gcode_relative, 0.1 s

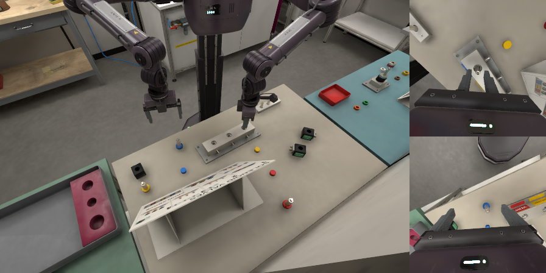R 443 -292 1003, 0 0 -100, 0 100 0, 110. L 483 41 941, 0 0 -100, 95 -33 0, 29. Base. Camera 1006 -223 1620, -58 9 -81, 18 98 -2

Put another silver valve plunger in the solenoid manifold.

T2 G91 G1 X-3.1 Y4.1 Z9.3 A0.0 B-0.1 C1.0 S28.5
